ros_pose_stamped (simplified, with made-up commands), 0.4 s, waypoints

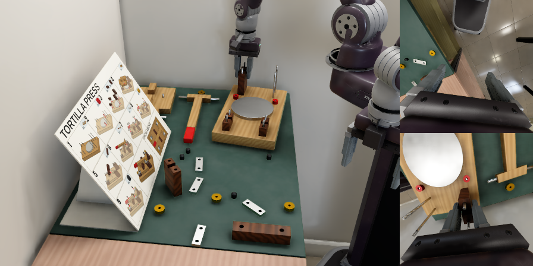R 26 -563 966, 1 0 -100, 46 -89 1, 28. L 350 14 1056, 0 0 -100, 0 100 0, 94. Base. Camera 1078 224 1602, -61 -57 -56, -68 73 -1
right_pose: {position: {x: 0.0263, y: -0.5626, z: 0.9665}, orientation: {x: 0.972, y: 0.235, z: 0.002, w: 0.003}}
right_gripper: {position: 0.0282}
left_pose: {position: {x: 0.3495, y: 0.0141, z: 1.0564}, orientation: {x: 0.000, y: -1.000, z: 0.000, w: 0.000}}
left_gripper: {position: 0.0940}
base: {forward: 0.0000, left: 0.0000, turn_left: 0.000}

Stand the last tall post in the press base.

right_pose: {position: {x: 0.0316, y: -0.5615, z: 1.0193}, orientation: {x: 0.971, y: 0.239, z: 0.002, w: 0.003}}
left_pose: {position: {x: 0.3496, y: 0.0139, z: 1.0564}, orientation: {x: 0.000, y: -1.000, z: 0.000, w: 0.000}}
base: {forward: 0.0000, left: -0.0001, turn_left: 0.001}
